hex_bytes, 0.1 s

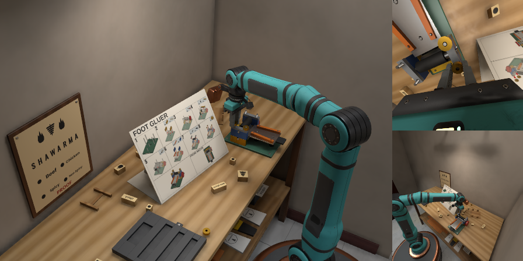R 187 1000 1460, 0 100 -1, -67 0 -74, 24. Base. Camera 1110, 1 58 81, 100 -2 0

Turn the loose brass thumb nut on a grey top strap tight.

8008008007FB7FFA8CDE9800800800
